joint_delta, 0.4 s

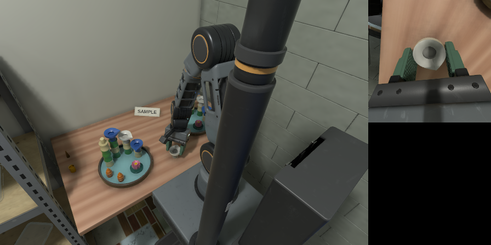R joints 8 14 144 21 32 -147, 306 2 45, -11 21 -97, 86 50 1, 51. Torso joints 518. Base. Camera -175 357 704, 59 -48 -65, -61 -79 4

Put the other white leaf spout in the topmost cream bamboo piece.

R487471497488528529489 B500500500
